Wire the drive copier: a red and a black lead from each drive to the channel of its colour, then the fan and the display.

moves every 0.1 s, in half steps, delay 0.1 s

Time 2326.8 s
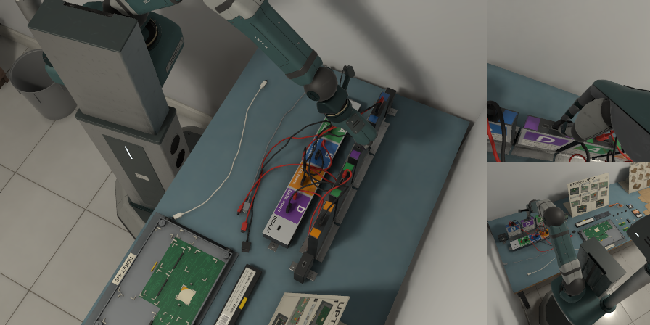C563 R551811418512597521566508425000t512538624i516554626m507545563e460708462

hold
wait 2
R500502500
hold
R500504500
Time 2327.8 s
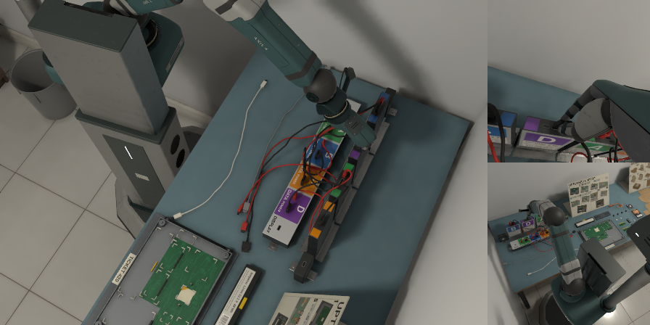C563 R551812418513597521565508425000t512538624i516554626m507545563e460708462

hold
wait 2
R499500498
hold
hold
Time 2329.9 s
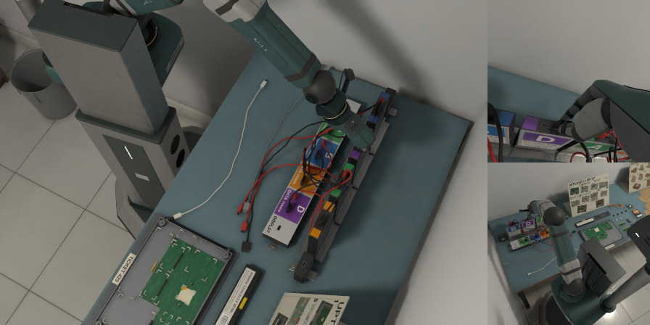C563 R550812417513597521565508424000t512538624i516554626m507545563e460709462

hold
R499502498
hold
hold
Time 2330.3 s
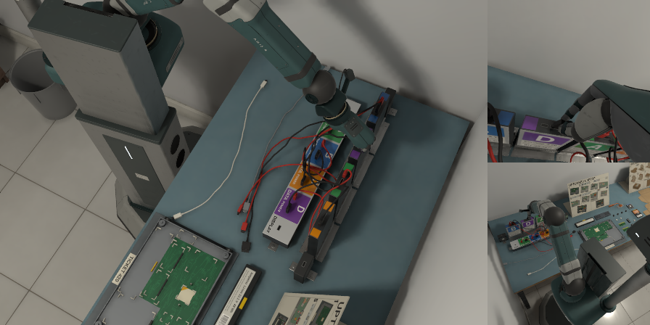C563 R550812417513597521565508424000t512538624i516554626m507545563e460709462

R501502502498492504500t505519493i504481492
R503502505491484505500t505517494i503483493
R503502505490480506500t505516495i503484494
R503502505490480506500
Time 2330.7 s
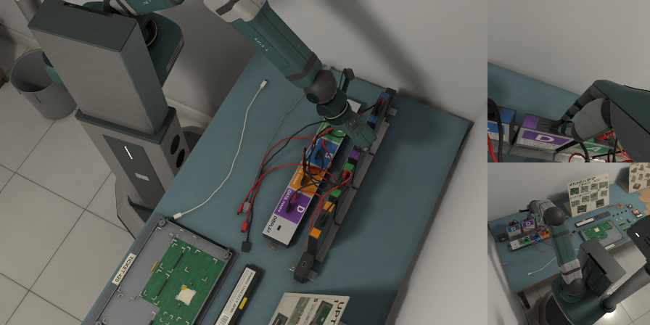C563 R550812417509598518570506429000t512538624i516554626m507545563e461709462

R503502505490480506500t504515495i503485494
R501504506489482504500i502485494
R500504504492488502500t503514495
hold
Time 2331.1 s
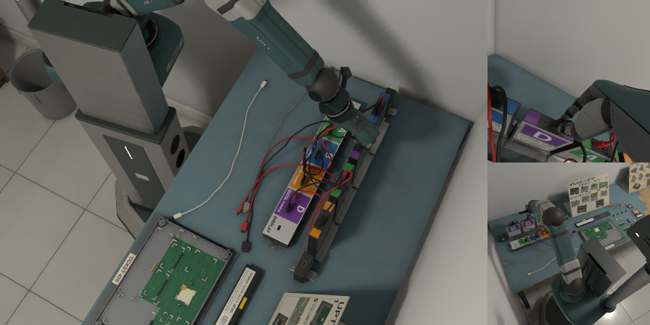C563 R551812418504599511579504438000t513538624i516555626m507545563e461709462

Ri503485495
hold
R498504501499498503500t503515495i503483494
R501504502496492505500t503518493i502479491
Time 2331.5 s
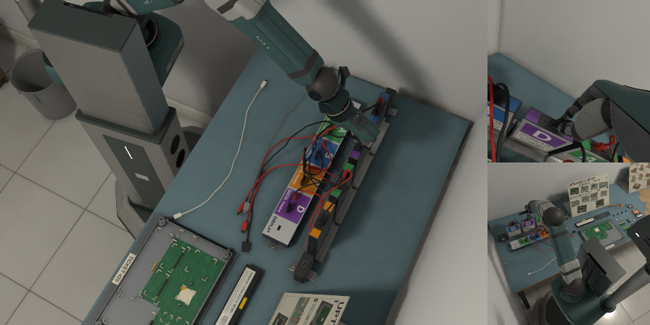C563 R551812418503599510579504439000t514539624i517556627m507545563e461709462

R502506503491484505500t503519493i502479491
R501506506490482506500i501479491
R501504506490480506500
R502506508491480508500
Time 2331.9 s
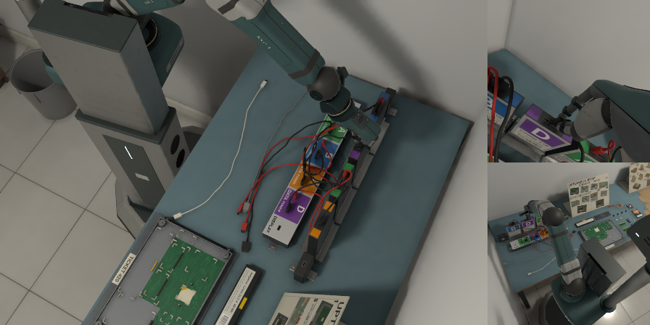C563 R551813418499600504585503448000t516538624i521555627m507545563e461709463

R501506506491480508500
R501506506490480506500
R501506509490480506500
R500506507493488504500
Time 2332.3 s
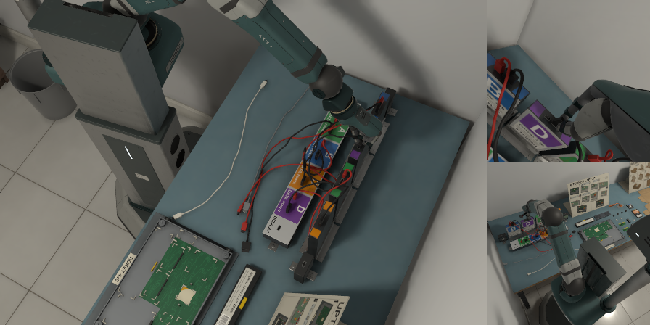C563 R551813418495600496592503460000t515538624i518555626m507545563e462709463

hold
hold
R497504499503504501500t501517494i501481492
R496500493506510499500t501516494i501483493
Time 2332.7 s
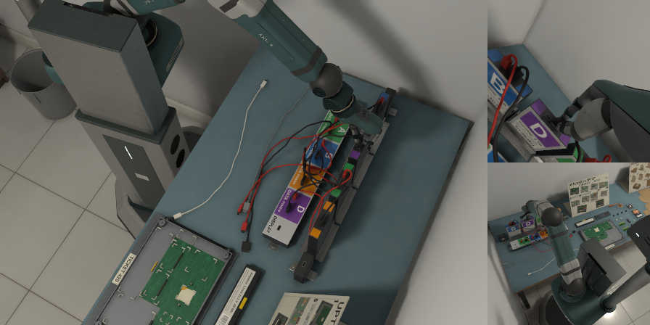C563 R551813418494600494593503463000t516538624i518555626m507545563e462709463

R495500491508514498500t501515495i501484494
R495498491508514498500t501514495i502485494
R494498494508514498500
R497498495507512496500t501513496i502486495
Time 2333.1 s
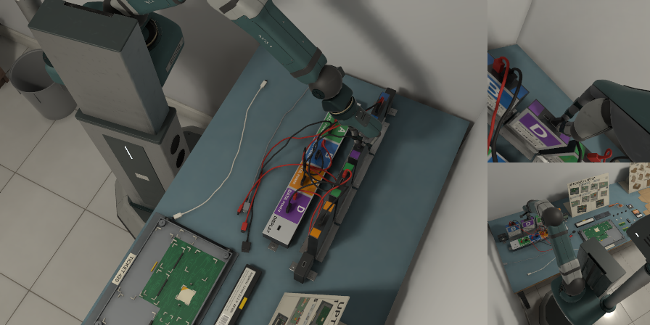C563 R551813418496600500589504454000t515538625i517555626m507545563e461709463

hold
R497500499502502499500
hold
hold
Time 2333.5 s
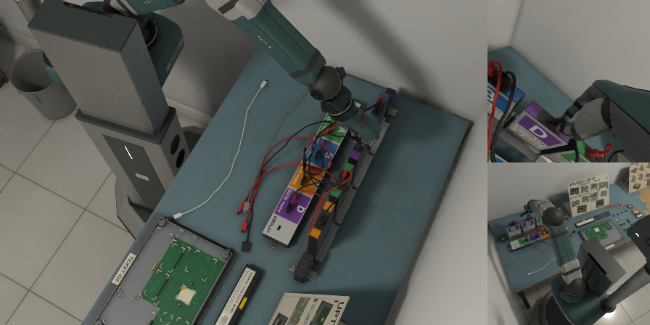C563 R550812417497600503587504450000t515538625i517556626m507545563e461709463

R499498498
R499494498t501512496i501487495
R498494497
R497496495500500500500
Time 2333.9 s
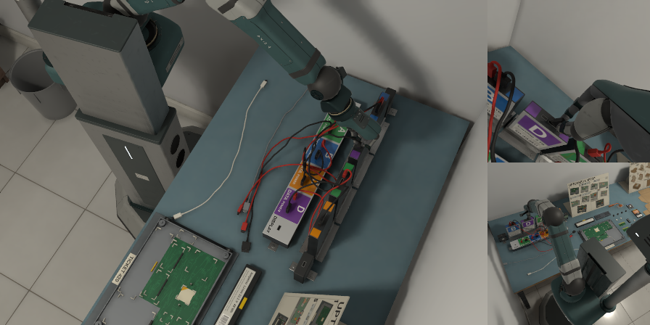C563 R550812417497600503587504450000t515538625i517555626m507545563e461709463

R498500497t501512496
R502504499
R501506502
R502504503
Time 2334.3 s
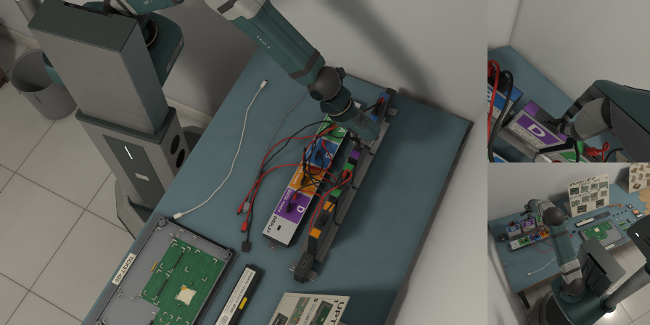C563 R550812416497600502587504450000t514538625i516555626m507545563e461709462

R503504505
R503506505t502511496i502488496
R503506505
R503506505
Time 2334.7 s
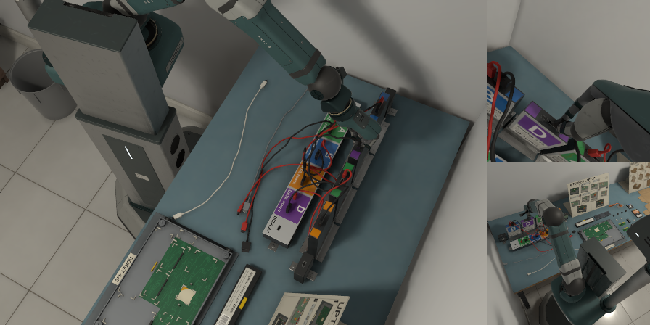C563 R550812417497600503587504450000t514538625i516555626m507545563e461709463

R504506507
R502506508
hold
hold
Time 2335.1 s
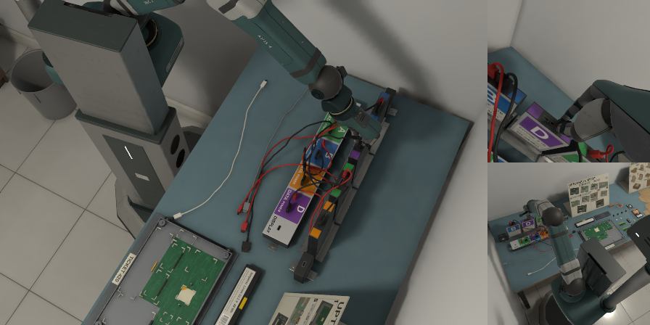C563 R551812418498600503587503450000t514537624i516555626m507545563e461709463

hold
R501500502t502517494i503483493m500500501
R500498500502502499500t503523491i504478490
R499498498507512496500i504477490
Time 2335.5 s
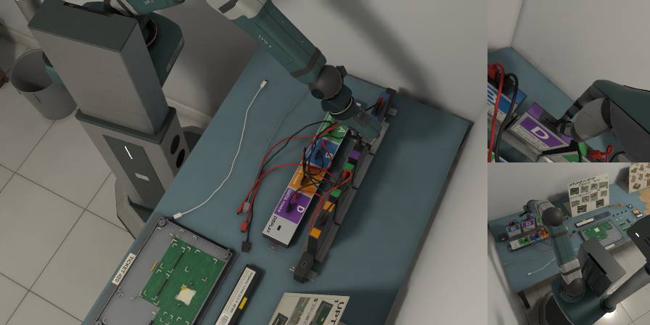C563 R551812418498600503586503450000t514538624i516554626m507545563e461709463

R499498498510520494500
R500500500509514495500m500500499
R501502502
R502502503
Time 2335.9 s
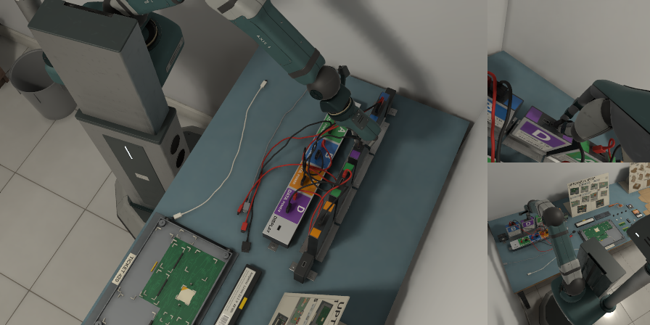C563 R551812418501600509582504442000t512538624i518554626m507545563e461709463

R504502502
hold
R501502502
hold
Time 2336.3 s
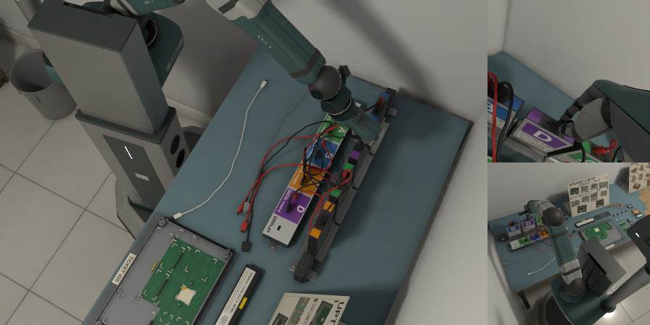C563 R551812418501600509582504442000t512538624i518554626m507545563e461709463

R498504501
hold
R500506500
hold
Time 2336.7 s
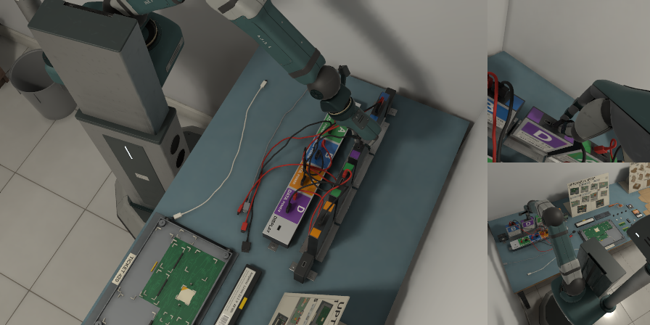C563 R551812418502600508582504442000t512538624i518554626m507545563e461709463

hold
R500502500
R497498499502502499500t505520493i502480491
R496496498506510499500
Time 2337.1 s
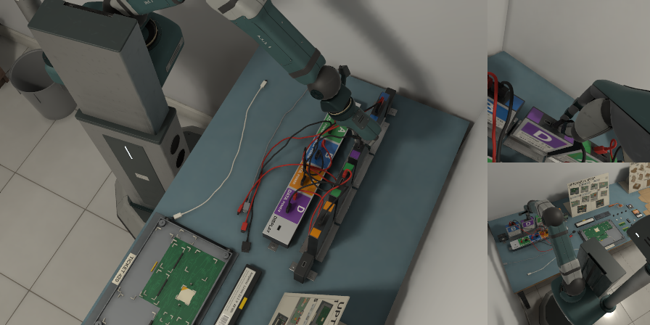C563 R551812418502600509581504442000t512538624i518554626m507545563e461709463

R496494493511520496500t505519494i502481492
R495496491515524494500
R495498491513524495500t505518493i502482492
R496498493510520494500
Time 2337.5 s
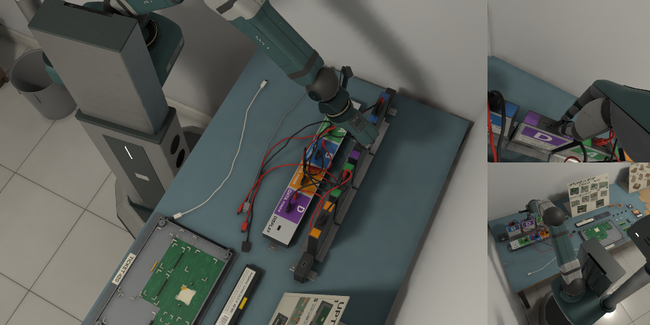C563 R550812417507598517571507430000t511538625i516554626m507545563e460708462

R497498495509516495500t505519493
Ri503482493
R499500498502502499500t505518494
R500500500
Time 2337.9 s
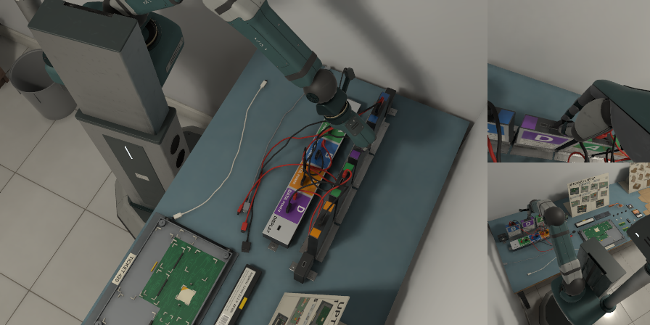C563 R550811417511597521566508426000t511538624i516555626m507545563e460708462

hold
hold
R503502501t505516495i503484494
R503504501t505515495i503485494
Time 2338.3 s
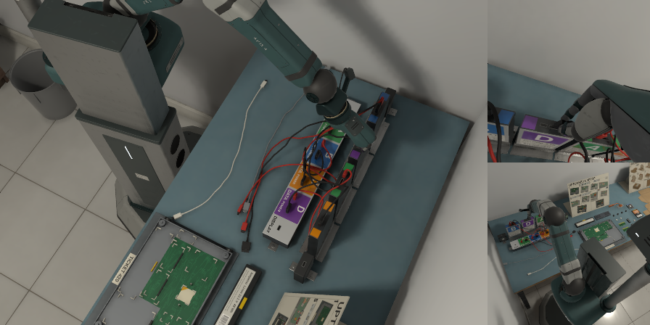C563 R550812417511597521566508426000t511538624i517554626m507545563e460708462

R503506501
R501504502t504514496i501486495
R502504503t504514496
R503504505
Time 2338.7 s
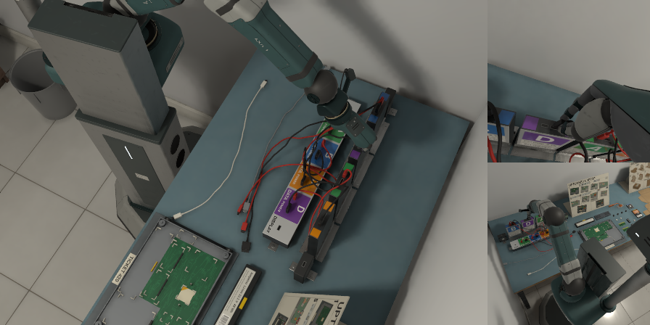C563 R551812417511597521566508426000t512538625i516555626m507545563e461709462

R503504505502502499500
R501504506
R501502506
R501502506
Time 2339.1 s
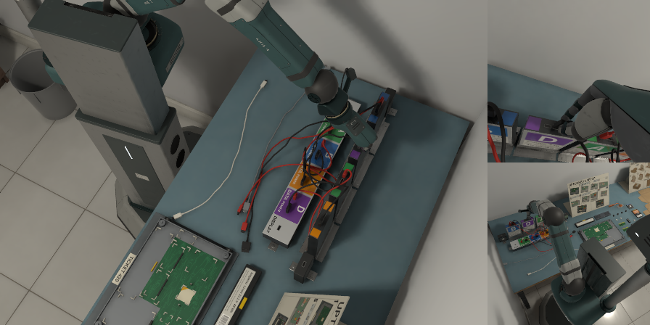C563 R551813418512597521566509425000t512538625i516555626m507545563e461709462

R503502505
R503504505499500498500
hold
R500504504500500500500
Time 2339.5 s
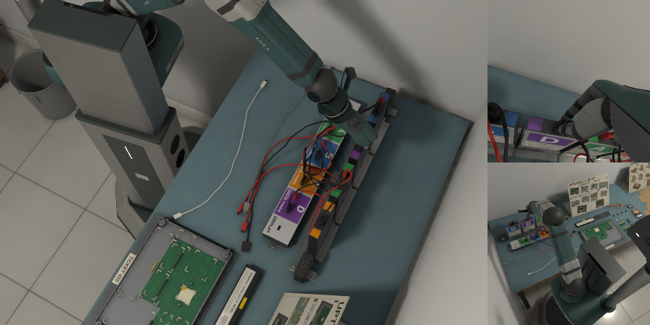C563 R551813419513597521566508425000t511538625i516555626m507545563e461709462

R501504502
R501504502
Rt505513496
R497500499i503486495
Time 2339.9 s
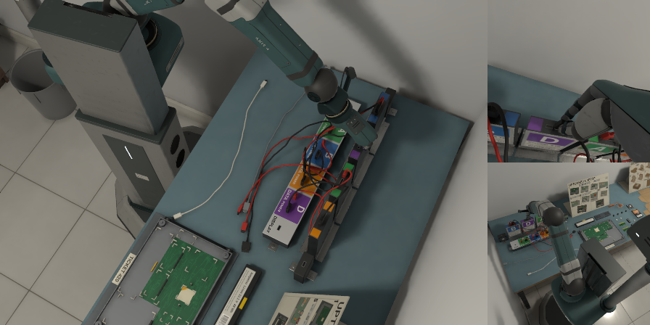C563 R551813419512597521566508425000t511538625i516555626m507545563e461709462

R495496496
R495494491498500501500i502487495
R495492491
R496494493
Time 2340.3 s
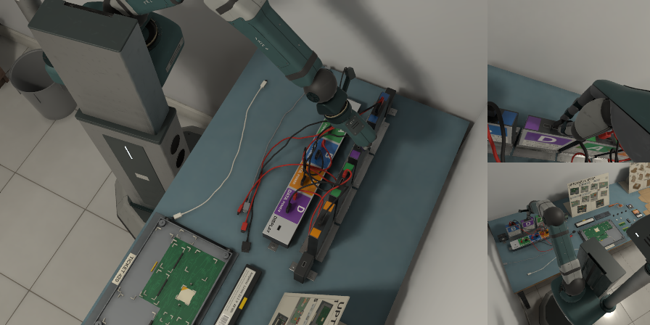C563 R551812417512597521566508425000t512538625i516555626m507545563e460708462

R496498493499500503500
R497502495
R499504498t504512496i502487496
R500508500500500500500
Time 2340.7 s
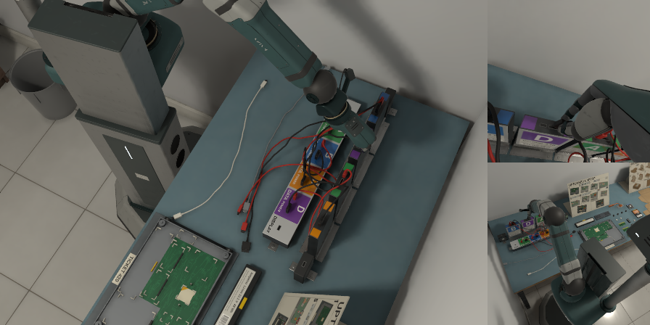C563 R550812417511597520566508425000t512538625i516555626m507545563e460708462

R500510500
R501510502
R500510504
R501510506
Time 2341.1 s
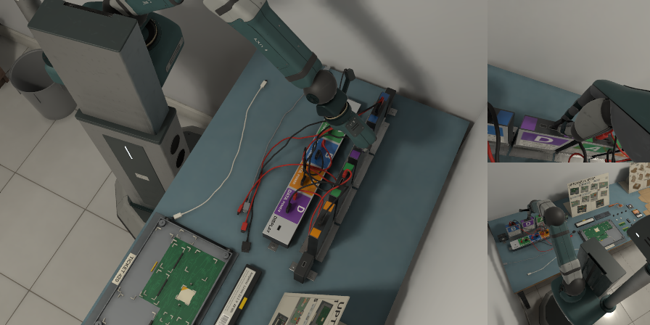C563 R550812417511597520566508426000t513538625i516555626m507545563e460709462

R501510506
R501510506502500499500
R501512509
R501512509
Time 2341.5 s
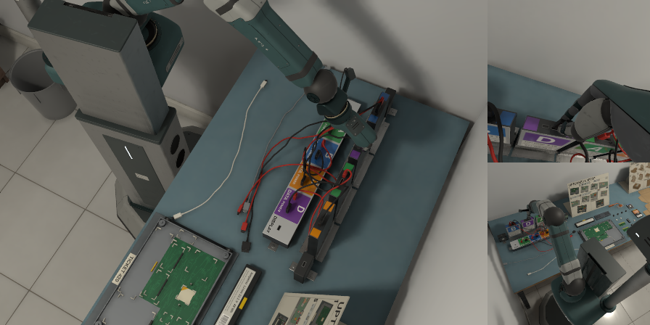C563 R551812418512597521566508425000t513538625i516555626m507545563e461709462

R501510506
R500508504
R500508504
hold
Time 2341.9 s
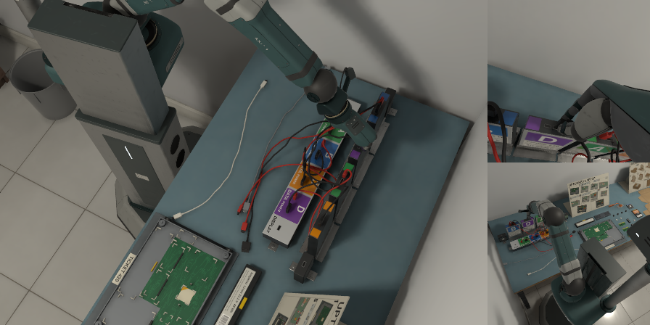C563 R551813418512597521566508425000t513538625i516555627m507545563e461709462

hold
R498504501t504514496i503485495
R500502500t504516495i503484494
R501500502497492506500i503483494
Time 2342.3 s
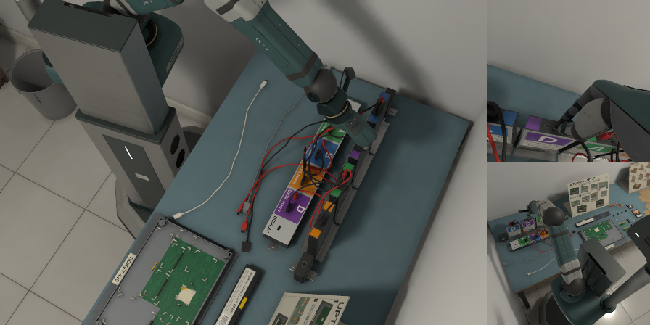C563 R551813418512597521566508425000t513538625i517555627m507545563e461709462

R503500505493484508500
R504500507495486507500
hold
R499502503
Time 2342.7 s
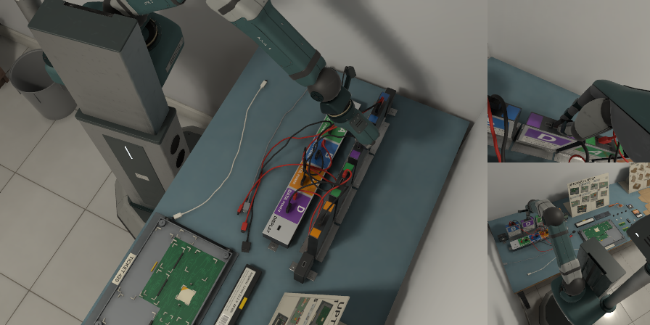C563 R551813419505598518572509431000t513538625i518555627m507545563e461709462

R499502503
R498504501
hold
R500506500
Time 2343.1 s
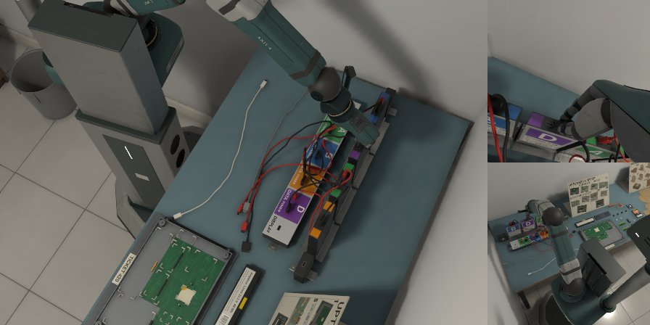C563 R551813419506598518572509431000t513538625i518555627m507545563e461709462

hold
hold
R498506501
hold
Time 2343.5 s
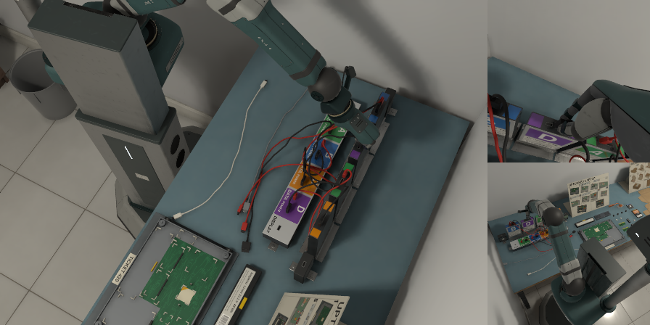C563 R551813419506598518572509431000t513538625i518555627m507545563e462710462

hold
R500504500500502500500t504520492i502479491
R499502498502502499500t504521492i502478491
R497502499502504499500
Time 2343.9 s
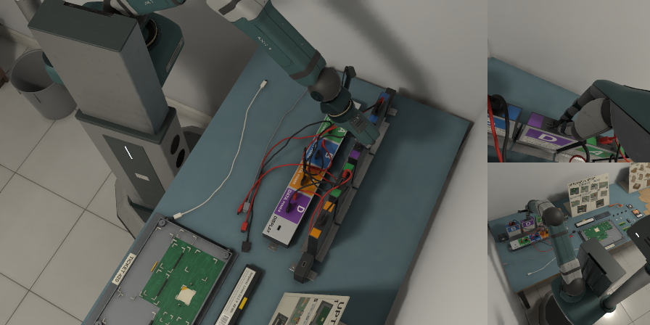C563 R551813419506598519571509430000t512538625i517554626m507545563e461709462

R497500499502504499500
hold
R498502497
hold
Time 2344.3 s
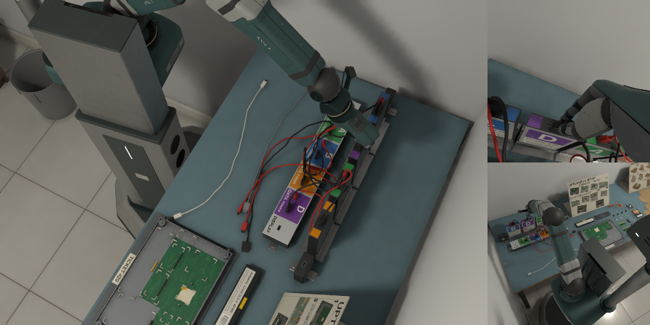C563 R551813418507598519570509429000t512538625i517554626m507545563e461709462

R496502498
hold
R499504498
hold
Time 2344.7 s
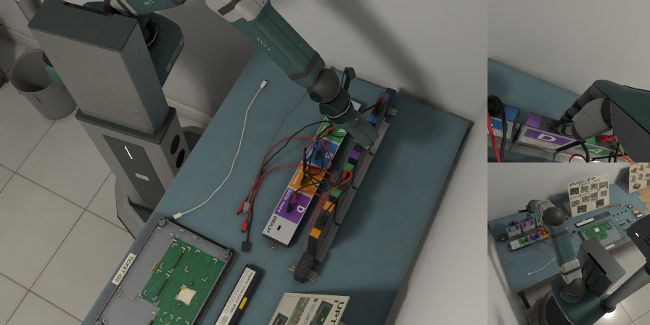C563 R551813418507598519570509429000t512538625i517554626m507545563e461709462

R500506500498496501500
R499508503498494504500
R499508503498494504500
R499510503
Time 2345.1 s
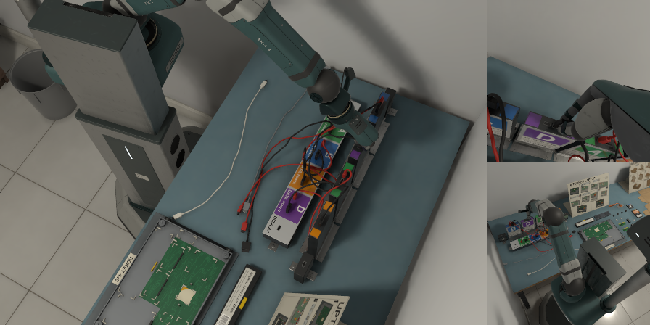C563 R551813418506598518572508431000t512538625i517554626m507545563e462710462

hold
hold
R499510503499496503500t506529487i505470485
R500510504498492504500t506533485i506467483
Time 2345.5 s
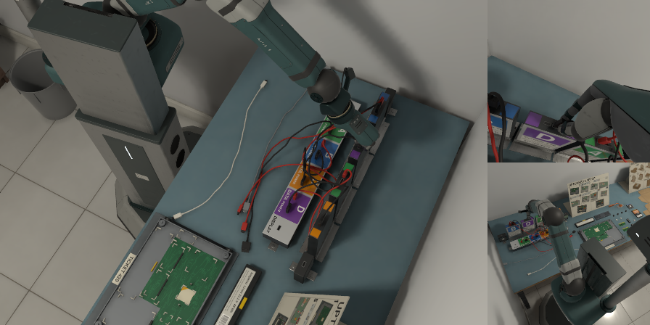C563 R551813418505598517573508432000t512538625i517554626m507545563e462710462

R500510504495490503500t506533484i506467482
R499510503495490503500i506467482
R499512503495488503500
R500512504496488505500
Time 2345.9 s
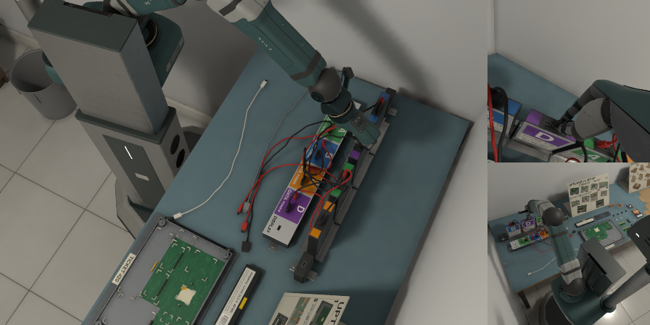C563 R551813418502599513577506437000t512539624i517554626m507545563e462710462

R499512505496490505500
R499512505495490503500
hold
hold
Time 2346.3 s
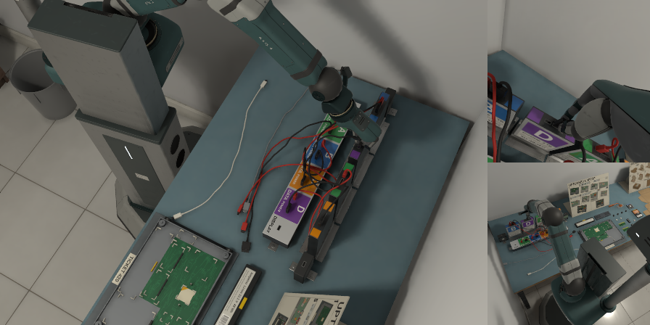C563 R551813418500600510581506442000t513539624i516555626m507545563e462710462

hold
hold
R499514503498494504500
R498514504496490505500
R498514504495490503500
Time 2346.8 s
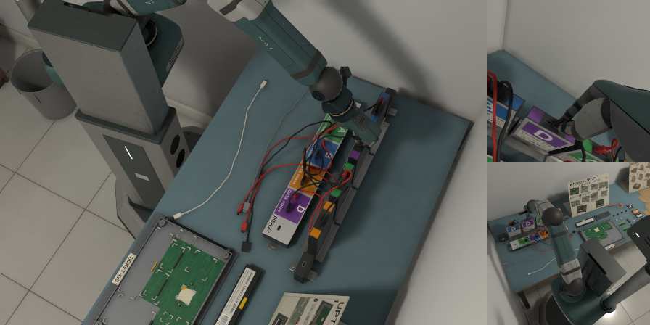C563 R551813418499600509582505444000t513539624i516555626m507545563e462710462

R499514505495490503500
R499514505496490505500
R498514504496490505500
R496516505493488504500
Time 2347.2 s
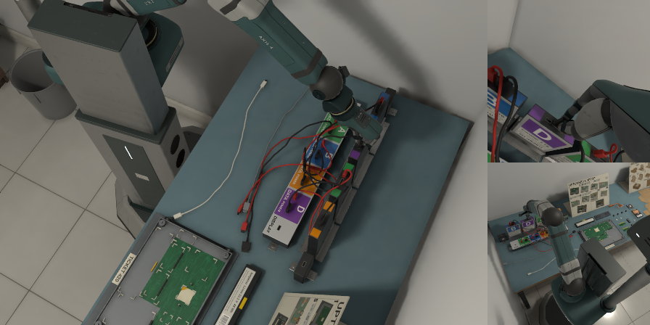C563 R551813419497600505586505449000t514540624i516555627m507545563e462710463

R496516505495490503500
R498516504498494504500
hold
hold
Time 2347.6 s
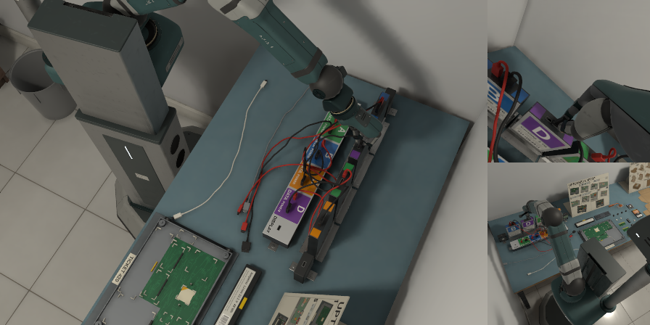C563 R551813419496600501588504453000t514540624i516556627m507545563e462710463

R496516505499496503500
R496516505498492504500
R496518505496490505500
R496518505496490505500
